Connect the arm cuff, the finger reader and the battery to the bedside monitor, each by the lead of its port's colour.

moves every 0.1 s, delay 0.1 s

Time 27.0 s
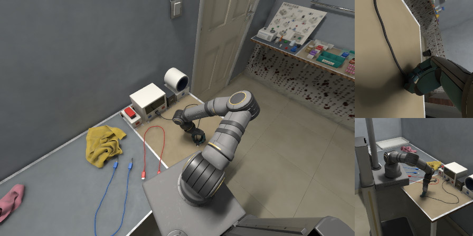C554 R530688345502595468600500504014t513525604i518551606m504552605e555592330 E470554

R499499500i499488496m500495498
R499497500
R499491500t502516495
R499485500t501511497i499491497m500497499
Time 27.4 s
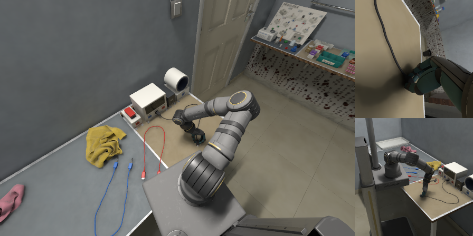C554 R530688345502595468600500504013t513526604i518551606m504552605e556591330 E470554

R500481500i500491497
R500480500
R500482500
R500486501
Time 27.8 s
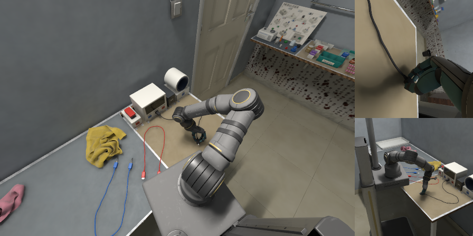C554 R529681345501595468600500504013t513525604i518551606m504552605e556587328 E470554

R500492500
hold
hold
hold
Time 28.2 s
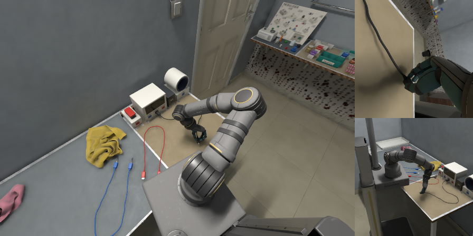C554 R529679345501595468600500504012t512526604i518551606m504551604e556584327 E470554

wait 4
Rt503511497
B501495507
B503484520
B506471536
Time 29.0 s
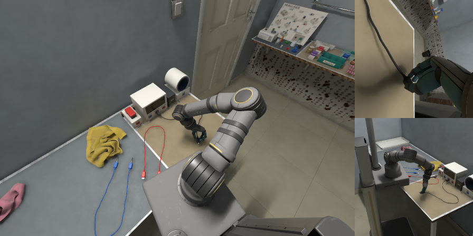C554 R530678345502595468600500504012t513526604i518551606m504550604e557584327 E470554

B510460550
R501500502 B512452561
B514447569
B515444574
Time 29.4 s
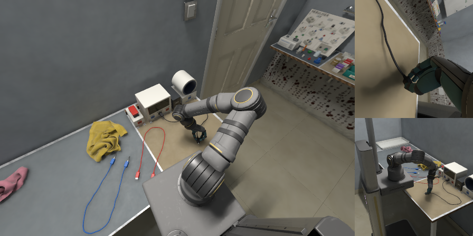C554 R530678345501595468600500504012t513525604i518551606m504550604e556584324 E470554

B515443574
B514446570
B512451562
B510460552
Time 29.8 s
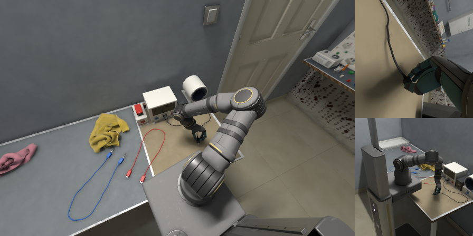C554 R529679345501595468600500504012t513525604i518551606m504550604e555584324 E470554

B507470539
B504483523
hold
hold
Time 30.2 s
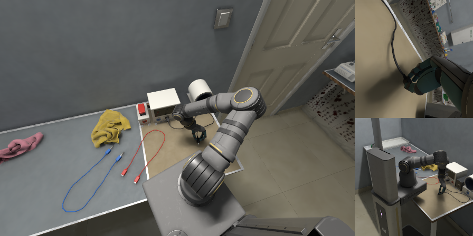C554 R529679344501595467600500504012t513525604i518551606m504550604e555584326 E470554

Rt502512496m500500501
hold
hold
hold
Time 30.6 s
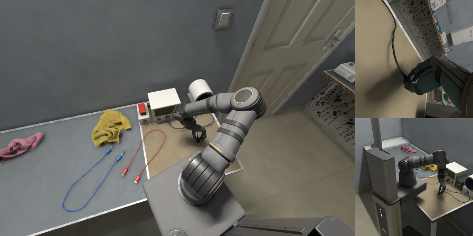C554 R529679345501595468600500504012t513526604i518552606m504551605e556584327 E470554

Ri499489496m500499499
hold
hold
hold
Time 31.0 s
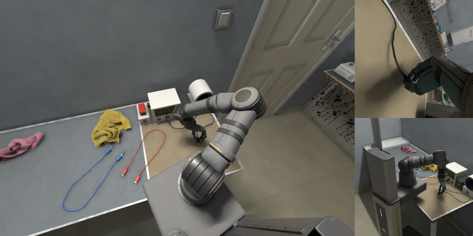C554 R529679345501595468600500504012t513526604i519551606m504551605e556584327 E470554

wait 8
R500499500500503500500
R500497500500507500500
R500495501500515500500
R500493501500522500500
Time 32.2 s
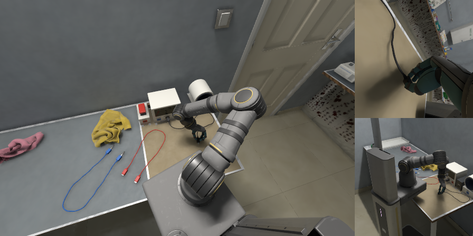C554 R529678345500595468600500501012t513526604i519551606m504551604e556584327 E470554

R501492501500529500500
R501490501500533500500e508504495
R501490502500535500500e510505494
R500490502500536500500e510505493
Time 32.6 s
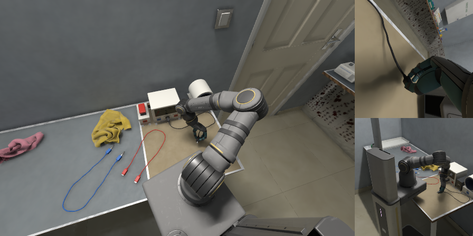C554 R529676345490595469595500470012t513526604i519551606m504551604e558585325 E470554

R499492504500536500500e509504494
R498494506499536500500e509505494
R498496509499536500500
R497498511500536500500
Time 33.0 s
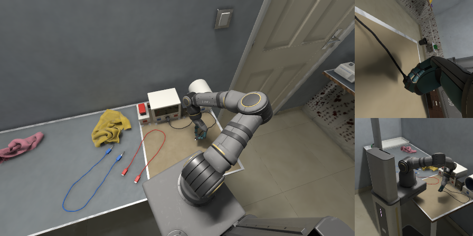C554 R529673346478595476573500432012t513526604i519551606m504551604e561586323 E470554

R497499512500536500500
R496500512500536500500t503513496i498488495
R496500512500536500500t503514495i498487495m500498499
R496500512500536500500t503516495i498486495m500497499
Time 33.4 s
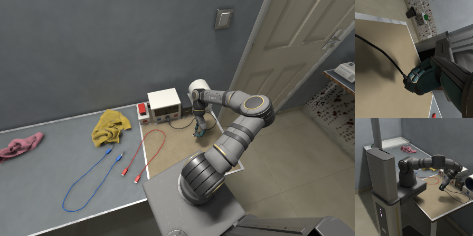C554 R527672351470595488537500407012t513526604i518551606m504551604e564588322 E470554

R496500512500536500500e512506489
R496500512500536500500i500486495m500498500
R496499513500536500500
R495500513500536500500
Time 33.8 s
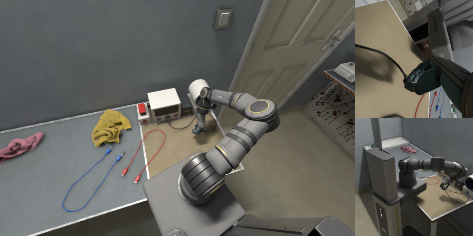C554 R526672355468595502493500400012t514526604i517552606m504550604e567590318 E470554

R494501514500536500500e515508482
R493502515501536501500e518516480
R493503518501536501500e517518481
R493505521501536500500e514518484
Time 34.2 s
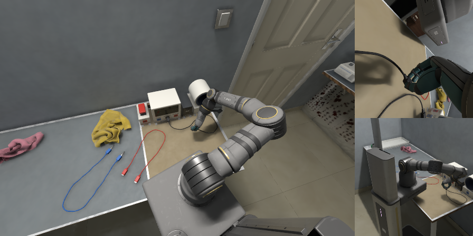C554 R524673361472595515451500413012t513526604i518552606m504550605e572592313 E470554

R491507523500536500500e511517487
R491507524500535500500
R491506523500533501500
R492505521500529500500e503504495
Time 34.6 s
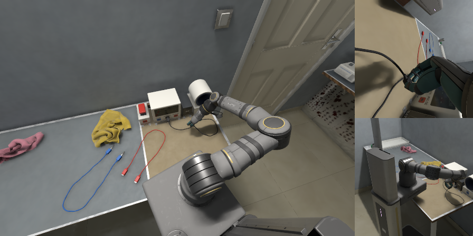C554 R522675369481595526419500442012t513526604i518552606m504550605e576598308 E470554

R494504516500522500500e503504495
R496503510501514500500e503507496
R498502505501507500500e502503497
hold
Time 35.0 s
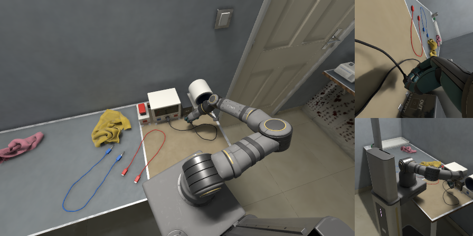C554 R520676375490595530405500468012t513527604i518552606m504550605e577599306 E470554

R499500501500501500500
hold
hold
hold
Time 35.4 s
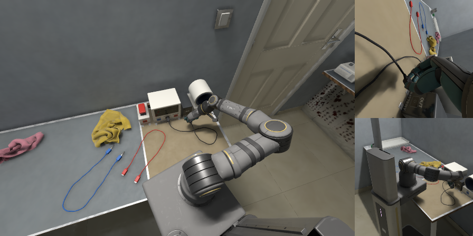C554 R520677375490595531404500471012t513526604i518552606m504550605e577600306 E470554

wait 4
Rt501516494i499485494
hold
hold
hold
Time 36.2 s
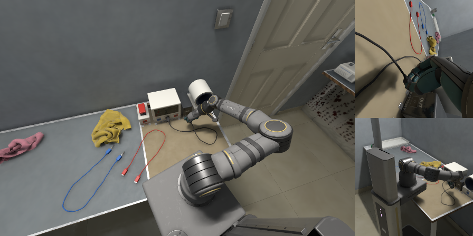C554 R520677375490595531404500471011t512527604i518551606m504550605e577600306 E470554

hold
hold
Rt504515495
hold
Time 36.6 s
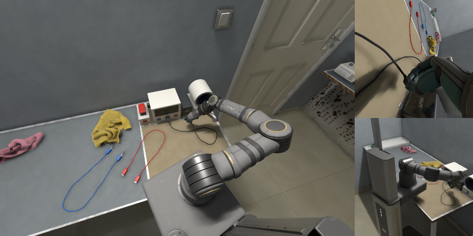C554 R520677375490595531404500471011t511527604i518551606m504551605e577600306 E470554

hold
R500504500
R500509500
R500516500
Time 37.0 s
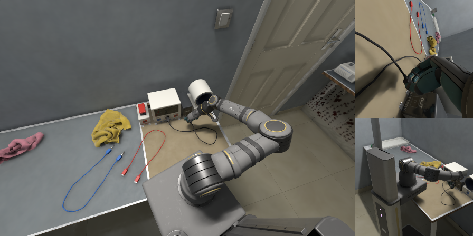C554 R520678375490595531404500471012t512527604i518551606m504550605e577600306 E470554

R500522501
R500521500
R499516500
R499508500
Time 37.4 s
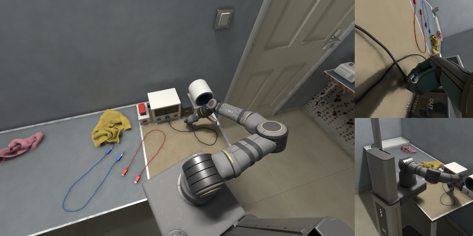C554 R520684375490595531404500471012t512527604i518551606m504550605e577604308 E470554

hold
Rt505516495
hold
R500500500
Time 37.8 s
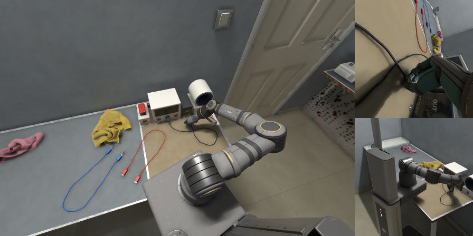C554 R520686375490595531404500471012t513526604i518551606m504550605e577605308 E470554

hold
hold
hold
hold
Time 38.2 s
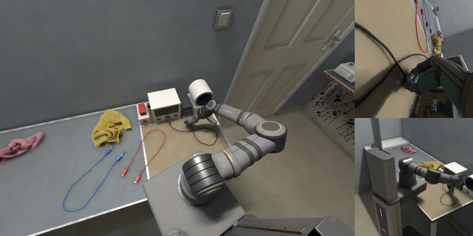C554 R520686375490595531404500471012t514526604i518551606m504550605e577605308 E470554

hold
R499502501t502514495i499487495m500499499
R499503501t502511496i499489496m500500499
R499505500t501509497i499491497m500501500
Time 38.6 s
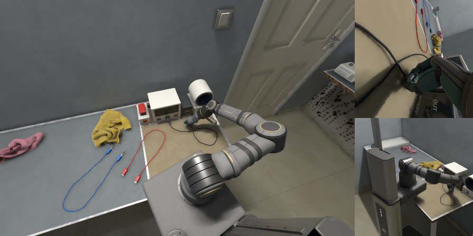C554 R520686375490595531404500471012t514526604i518551606m504550604e577605308 E470554

R500506500t502508498
R500506500t502507498i499493497m500502501
R500507500i499493498
R500507500t501507498i499494498m500503502
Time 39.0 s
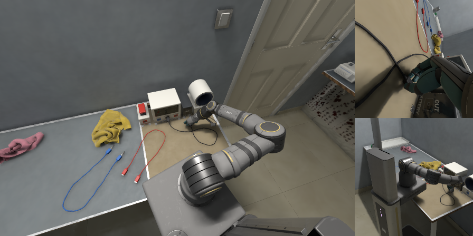C554 R519687376490594532404500471013t514525604i518551605m503549603e577606309 E470554

Rt501507499i500495499
Ri500496499m500499500
Rt502506499
hold
Rt501509498i500495499
R499501500t502514496i500492497m500497499
R499500500t502519494i500489496m500496498
hold
